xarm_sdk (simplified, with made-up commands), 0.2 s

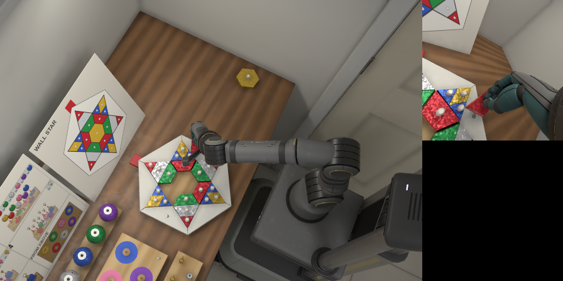R 460 36 84, 0 -1 -100, 64 -77 1, 2, tips 14 31 104, 19 43 104, 5 49 106. Base. Camera 324 559 1461, 7 -37 -93, -90 -43 11
arm.set_servo_cartesian([459.6, 36.2, 84.2, 179.6, 0.3, 39.9])
arm.set_gripper_position(25)
arm.move_thumb(13.6, 31.2, 104.2)
arm.move_index(19.4, 43.2, 104.4)
arm.move_middle(5.1, 49.2, 105.7)
base.move(0.0, 0.0, 0.0)

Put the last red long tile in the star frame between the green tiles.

arm.set_servo_cartesian([460.9, 119.0, 82.0, 180.2, 0.7, 56.9])
arm.set_gripper_position(0)
arm.move_thumb(11.6, 40.2, 101.2)
arm.move_index(19.4, 42.2, 103.4)
arm.move_middle(5.1, 41.2, 101.7)
base.move(-0.2, 0.0, 0.0)
